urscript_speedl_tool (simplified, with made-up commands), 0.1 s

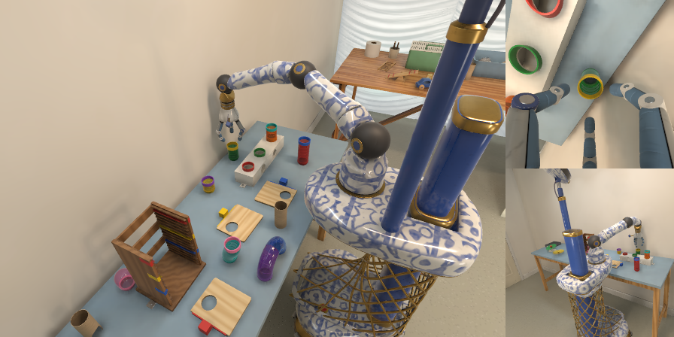R -135 770 1136, 0 100 0, -88 0 47, 68, tips 0 -42 147, 36 21 147, -36 21 147. Base. Camera 903, -3 65 76, 100 5 0

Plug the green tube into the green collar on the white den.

speedl(in_tool([-0.005, 0.002, 0.029, 0.00, 0.00, 0.00]), a=5)
rq_move(133)
set_thumb([0.000, 0.000, 0.000])
set_index([0.000, 0.000, 0.000])
set_middle([0.000, 0.000, 0.000])
set_base([0.000, 0.000, 0.00])
